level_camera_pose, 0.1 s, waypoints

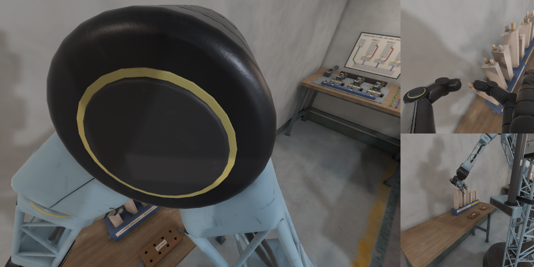R -371 547 368, -20 46 86, 82 57 -11, 23, tips 0 -24 158, 30 123 159, 0 22 161, -30 122 159. Base. Camera 908, 0 64 77, 100 0 0
R407637342480546586582557489023t500500500i500500500m500500500r500500500 B500500500

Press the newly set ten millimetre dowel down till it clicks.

R407635342481560578569565467023i500503497r500503497
